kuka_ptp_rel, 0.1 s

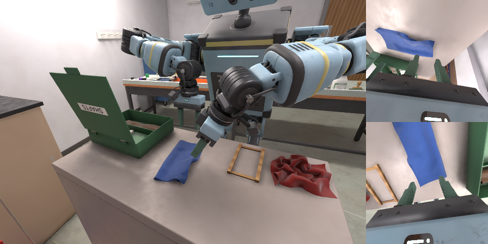R joints 132 30 -113 120 90 -70 88, 419 -108 118, 8 0 -100, -1 -100 0, 59. L joints 122 19 -106 76 119 -57 142, 579 5 141, 0 -47 -88, 100 7 -4, 40. Torso joints 418. Base. Camera 943 169 420, -78 -45 -44, -48 88 -5

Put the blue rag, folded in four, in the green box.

R: PTP_REL {A1 1.01, A2 1.09, A3 0.05, A4 0.81, A5 -1.57, A6 -0.27, A7 0.24}
R: GRIP(61.3)
L: PTP_REL {A1 1.43, A2 0.90, A3 0.09, A4 1.44, A5 -0.45, A6 -1.41, A7 -0.23}
